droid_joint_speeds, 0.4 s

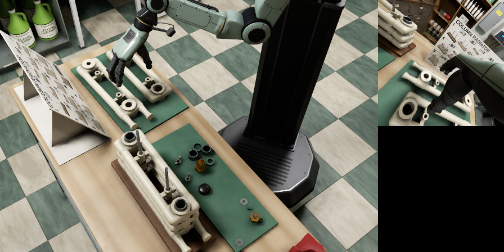R joints 66 15 100 20 -83 -31, 387 -474 144, 1 0 -100, 85 -52 1, 108, tips 19 -8 149, 31 120 150, 8 120 150, -14 49 80. Torso joints 792. Base. Camera 1227 77 1126, -56 -23 -79, -38 93 0

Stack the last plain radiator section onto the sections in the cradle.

[0.45, 0.01, -0.20, 0.25, 0.00, -0.49, 0.06, 0.000, 0.000, 0.000, 0.000, 0.000, 0.000, 0.000, 0.000, 0.000, 0.000, 0.000, 0.000, 0.000, 0.000, 0.000, 0.000]
